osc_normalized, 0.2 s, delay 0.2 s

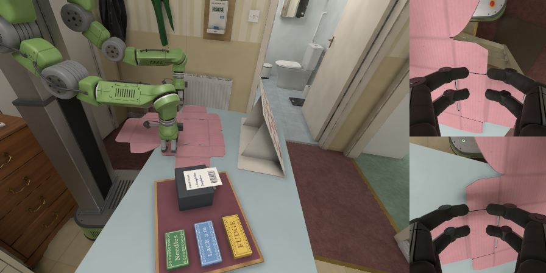R 408 -180 52, -1 24 -97, 0 97 24, 24, tips 18 -20 131, 18 20 131, -18 20 131, -18 -20 131. L 408 177 52, 0 -24 -97, 0 97 -24, 24, tips 18 20 130, 18 -20 131, -18 -20 130, -18 20 131. Base. Camera 505 -767 553, 6 79 -61, 100 -3 6

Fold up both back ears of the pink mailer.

[-0.008, 0.002, -0.063, 0.000, 0.000, 0.000, 0.62, 0.000, 0.000, 0.000, 0.000, 0.000, 0.000, 0.000, 0.000, 0.000, 0.000, 0.000, 0.000, -0.010, 0.000, -0.063, 0.000, 0.000, 0.000, 0.62, 0.000, 0.000, 0.000, 0.000, 0.000, 0.000, 0.000, 0.000, 0.000, 0.000, 0.000, 0.000, 0.000, 0.000, 0.000]
